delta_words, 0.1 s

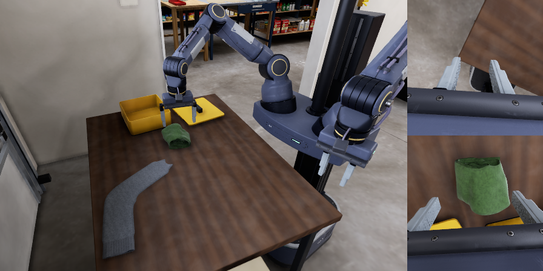R -101 529 858, 0 100 0, -97 0 -26, 110. L 325 448 461, 0 100 0, -71 0 71, 44. Base. Camera 631, 0 57 82, 100 1 0

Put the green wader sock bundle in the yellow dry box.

R left 5 down 25 tipaway 0 L tipaway 0 B500500500
